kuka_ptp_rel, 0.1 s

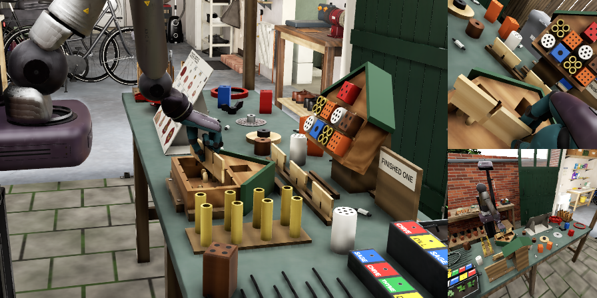R joints 0 36 18 136 16 -35 -19, 432 119 107, 9 2 -100, 97 21 10, 0, tips 15 39 124, 23 55 125, 7 54 125, -9 41 57, -20 38 54. Torso joints 784. Base. Camera 158 -1192 561, 23 92 -31, 97 -23 2

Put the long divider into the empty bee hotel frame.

PTP_REL {A1 -0.01, A2 1.03, A3 -0.13, A4 -0.21, A5 -0.63, A6 -0.72, A7 -0.19}
GRIP(0.0)
